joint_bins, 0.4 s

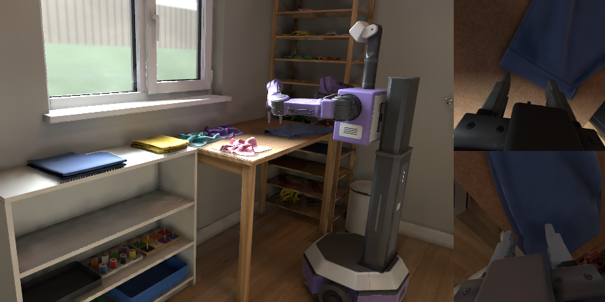R joints 77 68 117 132 -54 -129 33, 425 -253 896, 26 -11 -96, 92 -28 28, 50. L joints 86 13 104 71 -61 -105 22, 580 -29 871, 8 -24 -97, -93 -37 2, 57. Torso joints 611. Base. Camera -583 1818 1243, 62 -75 -25, -76 -64 3

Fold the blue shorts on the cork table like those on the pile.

149 70 100 104 129 121 175 134 131 95 131 48 144 124 96 155 129 128 128 128
